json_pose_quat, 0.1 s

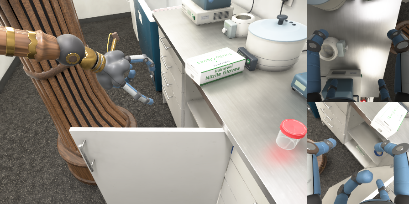R 570 -109 981, 19 67 -72, 83 -50 -24, 168, tips 0 -87 179, 72 0 179, 0 100 179, 23 0 119. L 652 467 1152, 0 0 -100, 0 -100 0, 195, tips 0 110 179, 110 0 179, 0 -110 179, -110 0 179. Camera 994 -586 1422, -46 60 -65, 83 55 -8
{"right": {"position": [0.570, -0.109, 0.981], "rotation": [0.274, -0.829, -0.416, -0.255], "gripper": 0.168, "thumb": [0.000, -0.087, 0.179], "index": [0.072, 0.000, 0.179], "middle": [0.000, 0.100, 0.179], "ring": [0.023, 0.000, 0.119]}, "left": {"position": [0.652, 0.467, 1.152], "rotation": [0.001, -1.000, 0.000, 0.001], "gripper": 0.195, "thumb": [0.000, 0.110, 0.179], "index": [0.110, 0.000, 0.179], "middle": [0.000, -0.110, 0.179], "ring": [-0.110, 0.000, 0.179]}}

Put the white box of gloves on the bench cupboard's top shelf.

{"right": {"position": [0.587, -0.080, 0.997], "rotation": [0.252, -0.834, -0.420, -0.253], "gripper": 0.167, "thumb": [0.000, -0.088, 0.179], "ring": [0.026, 0.000, 0.113]}, "left": {"position": [0.652, 0.468, 1.152], "rotation": [0.000, -1.000, 0.000, 0.000]}}
